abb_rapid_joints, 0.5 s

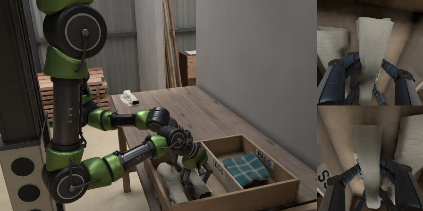R joints -19 -18 115 -12 -51 -156, 431 -110 47, 13 11 -99, -99 -1 -13, 29, tips 0 -24 146, 12 22 147, -12 22 147. L joints -38 -10 108 -28 -59 -133, 432 2 47, 14 -10 -99, 99 1 14, 29, tips 0 23 146, 12 -22 147, -12 -23 147. Torso joints 727. Base. Camera 95 -943 685, 22 91 -35, 97 -25 -4
T_ROB_R: MoveAbsJ [-19.0,-17.9,115.3,-11.7,-50.7,-156.3], vmax, fine, tool0;
T_ROB_R: g_MoveTo 29.0;
T_ROB_R: Set_thumb [0.0,-23.9,145.7];
T_ROB_R: Set_index [11.5,22.0,147.1];
T_ROB_R: Set_middle [-11.5,22.4,147.1];
T_ROB_L: MoveAbsJ [-38.1,-9.8,108.5,-28.1,-58.7,-133.3], vmax, fine, tool0;
T_ROB_L: g_MoveTo 28.6;
T_ROB_L: Set_thumb [0.0,23.5,145.9];
T_ROB_L: Set_index [11.5,-21.6,147.0];
T_ROB_L: Set_middle [-11.5,-22.9,147.1];
Set_torso [727.2];
Set_base [0.0,0.0,0.0];

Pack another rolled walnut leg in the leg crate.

T_ROB_R: MoveAbsJ [-18.5,-16.7,114.5,-9.0,-55.8,-157.8], vmax, fine, tool0;
T_ROB_R: g_MoveTo 14.6;
T_ROB_R: Set_thumb [0.0,-8.8,140.8];
T_ROB_R: Set_index [11.5,11.5,143.7];
T_ROB_R: Set_middle [-11.5,10.0,143.5];
T_ROB_L: MoveAbsJ [-37.2,-8.8,107.6,-23.4,-62.4,-135.9], vmax, fine, tool0;
T_ROB_L: g_MoveTo 13.9;
T_ROB_L: Set_thumb [0.0,8.2,141.2];
T_ROB_L: Set_index [11.5,-10.8,143.5];
T_ROB_L: Set_middle [-11.5,-10.9,143.3];
Set_base [0.0,0.2,0.0];
